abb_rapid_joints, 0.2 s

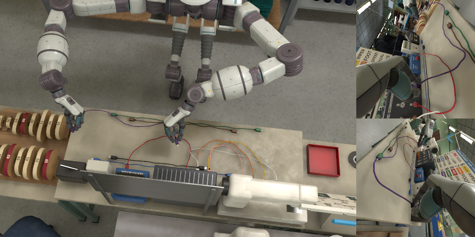R joints 137 77 -99 91 121 -44 -81, 820 -506 114, 57 -10 -81, 29 95 9, 2, tips 19 42 153, 25 72 154, 9 56 79. L joints 148 35 -111 112 52 -45 25, 817 -2 122, 55 20 -81, -46 89 -9, 1, tips 20 -43 153, 24 -73 155, 9 -56 79. Torso joints 274. Base. Camera 1466 73 1757, -42 -4 -91, -13 99 1
T_ROB_R: MoveAbsJ [137.4,77.3,-99.0,91.2,120.7,-44.3,-81.4], vmax, fine, tool0;
T_ROB_R: g_MoveTo 1.7;
T_ROB_R: Set_thumb [19.0,41.8,152.8];
T_ROB_R: Set_index [24.6,72.1,154.4];
T_ROB_R: Set_middle [8.9,55.7,79.0];
T_ROB_L: MoveAbsJ [148.1,35.4,-111.1,111.6,51.8,-45.2,25.4], vmax, fine, tool0;
T_ROB_L: g_MoveTo 1.5;
T_ROB_L: Set_thumb [19.8,-42.6,152.8];
T_ROB_L: Set_index [24.1,-72.9,154.9];
T_ROB_L: Set_middle [8.6,-56.0,78.6];
Set_torso [274.0];
Set_base [0.0,0.0,0.0];

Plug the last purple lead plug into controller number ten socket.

T_ROB_R: MoveAbsJ [134.8,73.3,-96.5,84.4,127.8,-49.0,-91.6], vmax, fine, tool0;
T_ROB_R: g_MoveTo 0.3;
T_ROB_R: Set_thumb [21.5,55.8,148.9];
T_ROB_R: Set_index [26.6,58.5,149.7];
T_ROB_R: Set_middle [8.9,55.8,79.6];
T_ROB_L: MoveAbsJ [148.3,34.2,-112.7,105.8,61.7,-33.6,10.4], vmax, fine, tool0;
T_ROB_L: g_MoveTo 0.0;
T_ROB_L: Set_thumb [22.2,-57.5,149.0];
T_ROB_L: Set_index [26.4,-58.3,149.9];
T_ROB_L: Set_middle [8.6,-56.0,78.5];
Set_base [0.1,0.0,0.0];
